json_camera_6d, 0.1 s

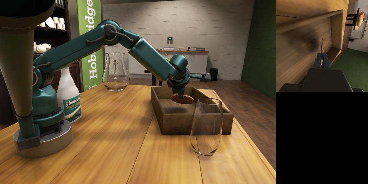R 179 13 674, 28 40 87, 23 -91 34, 5. Camera 282, 1 -96 -27
{"arm": {"position": [0.179, 0.013, 0.674], "rotation": [-0.930, -0.109, 0.351, 0.234, -0.912, 0.338], "gripper": 0.005}}

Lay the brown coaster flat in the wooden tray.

{"arm": {"position": [0.178, 0.029, 0.679], "rotation": [-0.930, -0.108, 0.351, 0.234, -0.912, 0.338], "gripper": 0.000}}
